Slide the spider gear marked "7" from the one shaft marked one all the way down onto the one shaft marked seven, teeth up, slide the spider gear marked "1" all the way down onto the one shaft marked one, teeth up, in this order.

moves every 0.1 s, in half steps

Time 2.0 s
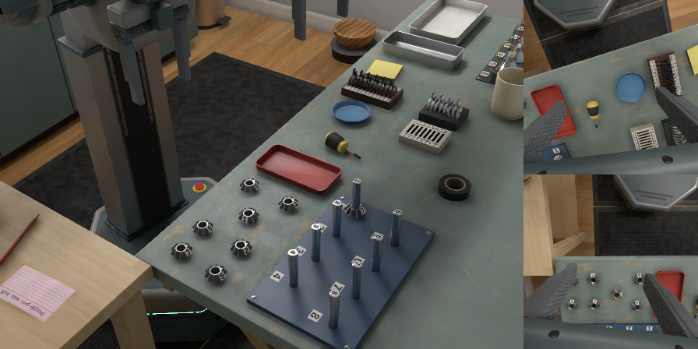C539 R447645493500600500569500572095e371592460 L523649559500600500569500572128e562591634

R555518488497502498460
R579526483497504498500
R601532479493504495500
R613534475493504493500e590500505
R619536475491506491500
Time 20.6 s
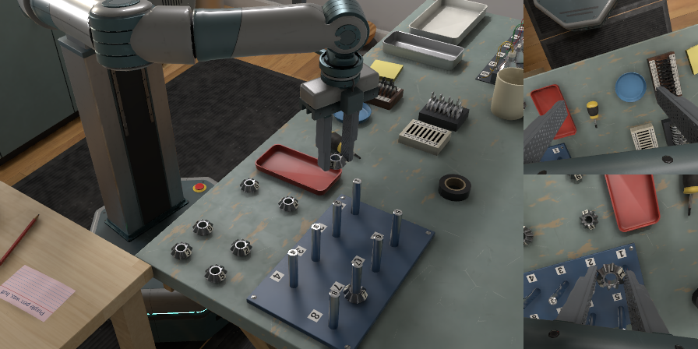C539 R526674474499600501586501551039e442609478 L524649559500600500569500572128e562591634

R559542500
R531544498
R511538498
R501524498
hold
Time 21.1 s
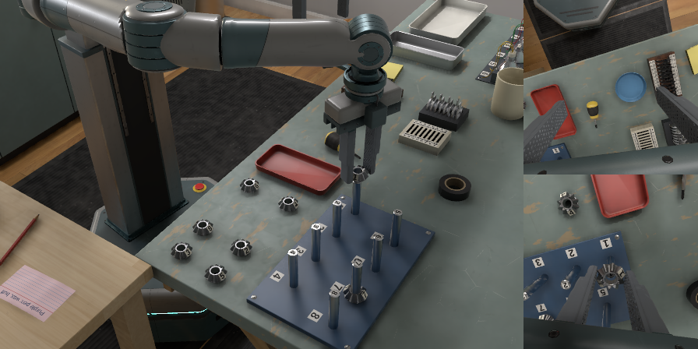C539 R535682474499600500586501551039e450615484 L524649559500600500569500572128e562591634

hold
hold
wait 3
R497500498
hold
hold
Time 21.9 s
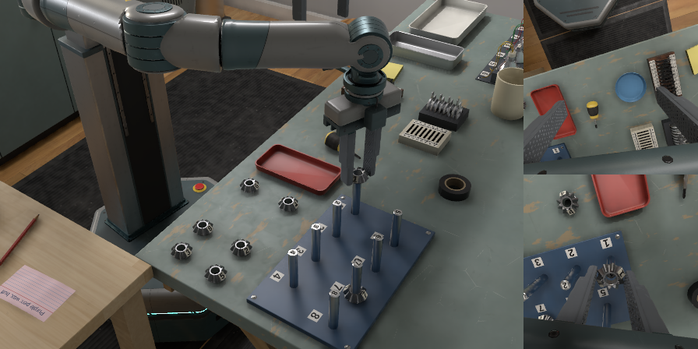C539 R535683473500600500586501551039e450615484 L524649559500600500569500572128e562591634

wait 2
R498502503
hold
R499506502
R497508500
R497512500
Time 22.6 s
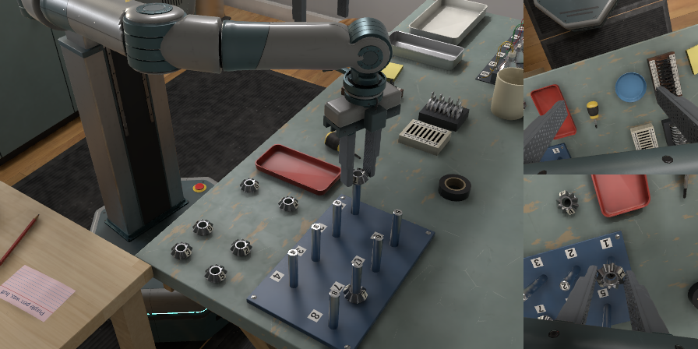C539 R535684473500600500586501551039e450615484 L524649559500600500569500572128e562591634

R497512500
R497514500
R497514500
R497512500
hold
